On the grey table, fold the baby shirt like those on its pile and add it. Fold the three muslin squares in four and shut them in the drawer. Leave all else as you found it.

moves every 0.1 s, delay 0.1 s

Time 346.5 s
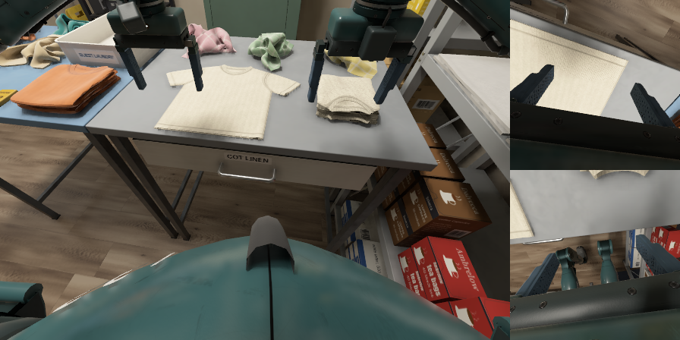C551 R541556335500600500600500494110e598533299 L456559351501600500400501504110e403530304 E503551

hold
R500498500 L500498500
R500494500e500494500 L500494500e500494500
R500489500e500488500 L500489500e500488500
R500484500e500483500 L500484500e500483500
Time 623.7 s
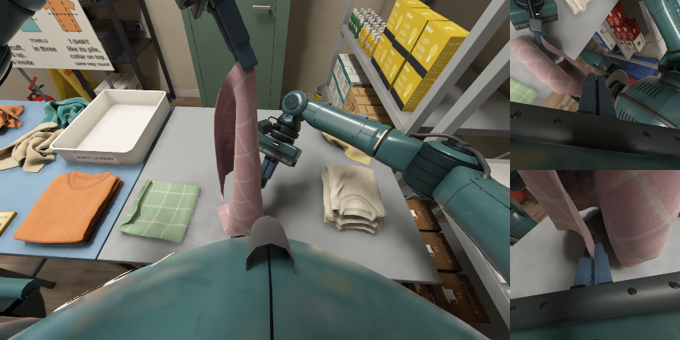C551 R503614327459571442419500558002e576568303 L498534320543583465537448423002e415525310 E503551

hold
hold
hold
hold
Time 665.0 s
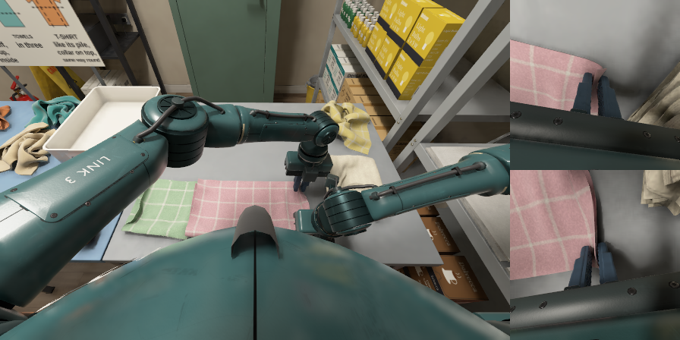C553 R534632303494596526600506502009e607552295 L532632333495600492600506501007e471554307 E500553

hold
hold
hold
hold
R501505501
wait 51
R505504501500501497500 L504503500499500497500
R509503501500501495500 L508502500499500495500
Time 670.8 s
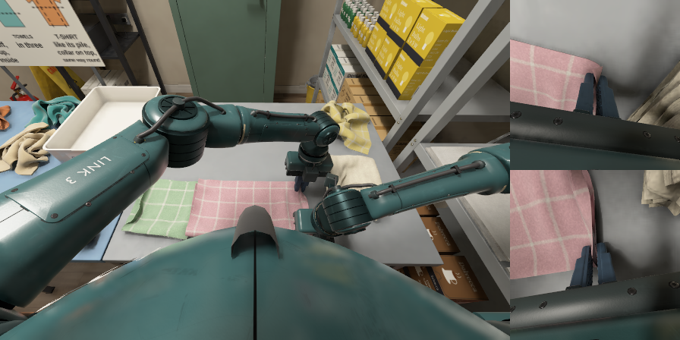C553 R535632303496596526600503502007e607552296 L533632333497600492600503501006e471554307 E500553

R513503500500501493500 L511501500499500493495
R515502499500502492500 L513500500500500492500
R515501500499502491500 L513499500500500492500
R514500500499501491500 L512498500500499492500
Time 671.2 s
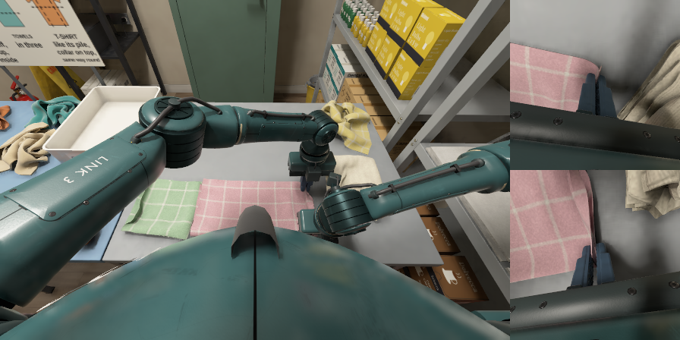C553 R539631303506596526600494500007e606551296 L538632333506599492600494501003e469555307 E500553

R511499500500501493500 L510497501500499493500
R507498500500501495500 L507496500500500495500
R502495500 L502494500499500497500
R499491500499500498500 L498491500
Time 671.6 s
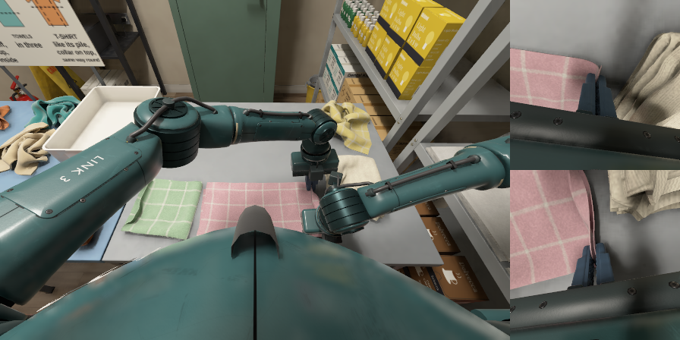C553 R542630303513596526599487499005e604550297 L541630333513599491599487502002e467555308 E500553

R495487500499500499495 L494488501499500499500
R491485500 L491485500499500500500
R489483500e490489509 L489482501499500500500
R487482500e488489510 L488481500498500500500
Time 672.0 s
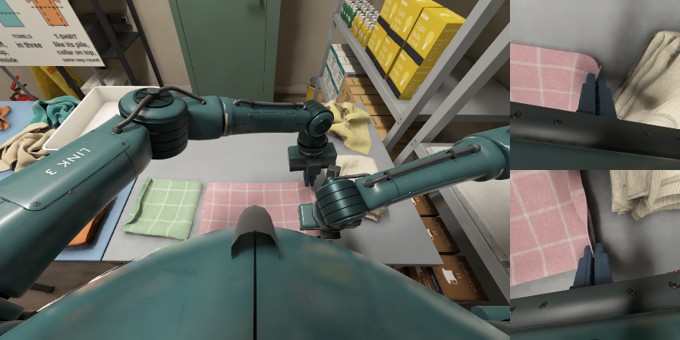C553 R539624302514596525599486499002e602547300 L537624333514599490599486502002e462551310 E500553

R486482500499500500500 L486482500
R485482499 L485483500
R483482500499500499500 L483482501499501499500e479488505
R479483500499500498500 L480483500498501498500e476487505
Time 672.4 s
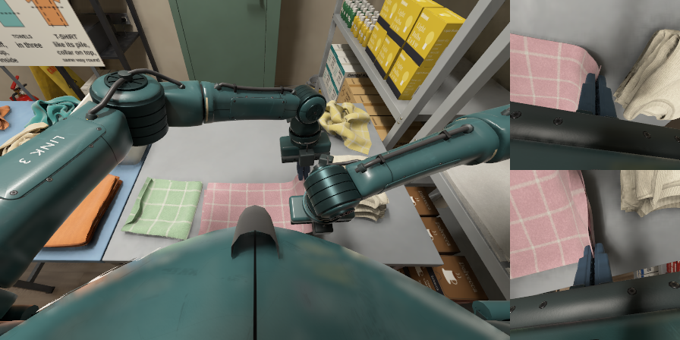C553 R531615302514596524599485499002e595543304 L530615333515598488599485502002e454546313 E500553

R475483500499501497500 L476482500498500497500
R472482500499501497500 L473482500498500496500
R469482501499500496500 L470482501498500496500
R468485500499500496500 L469485500497500496500
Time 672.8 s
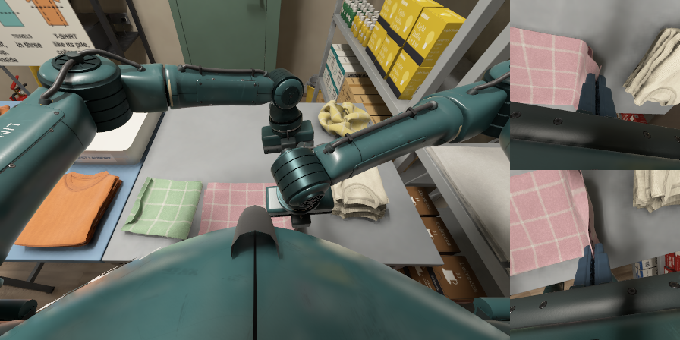C553 R521608302519596522598481499002e581540311 L519608333520597486598480502002e439542314 E500553

R468489500499501496500 L470489500497500495500
R469493500499501496500e460496508 L470493500498499494500e462499494
R470498501499500496500e462498505 L471498500498499494500e463501492
R471503501499500496500e464502503 L472503500498500493500e467507491
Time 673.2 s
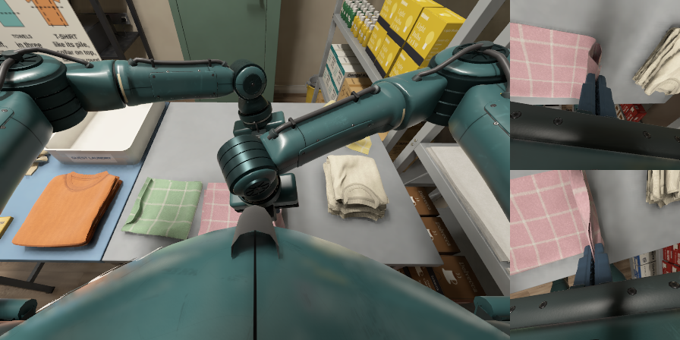C553 R507605303525595521597475498002e564539314 L506604333528595484596473504002e423542311 E500553

R472507500499501496500 L473507501498500492500e465511488
R472510500499501496500 L473510501499499490500e465512486
R472512500499500496500 L473511500499499490500e465514483
R473513500499500496500 L474513500498499490500
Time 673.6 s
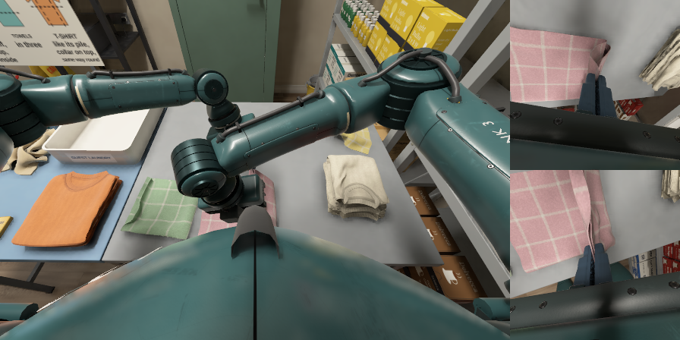C553 R494609302532593518595468498002e548543314 L493609333542589482591458505002e409547305 E500553

R475513500499500497500 L476514500498500491500
R477514500499500497500 L477515501499500492500
R479515500500500497500 L478515501500499493500
R479517500500501497500 L479517501500499494500
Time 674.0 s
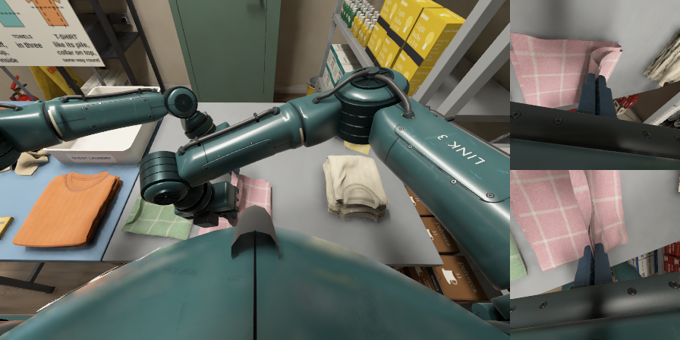C553 R485615302536592517593463498002e536547311 L484615333551584481586449506003e399554298 E500553

R480520500500501497500 L481520500499499494500
R481521500500500497500 L482522500500499494500
R483521500501500497500 L483522500500499495500
R484520500501500497500 L484520501500500496500e493507491
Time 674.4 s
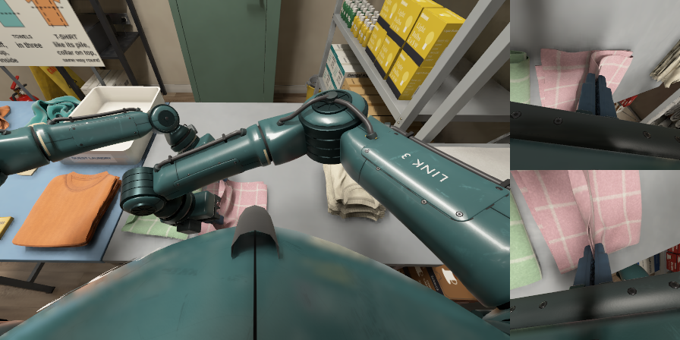C553 R477623302541590517591459497002e525553306 L476624333558579481581442507003e394560292 E500553

R486517500e487529486 L487517501500500496500
R489513501500500499500e497542485 L490514500500500497500
R495508500e500531489 L494508500
Re500512495
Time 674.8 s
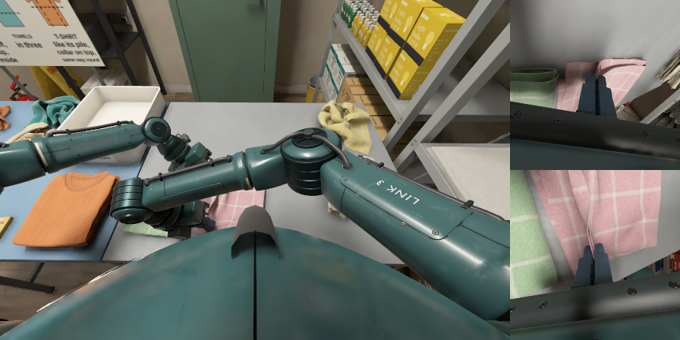C553 R472629302543588517590456497002e521565300 L472629333561577481579439507003e392562290 E500553

hold
hold
R500500500500500501500
R500500500500500502500 L499500500
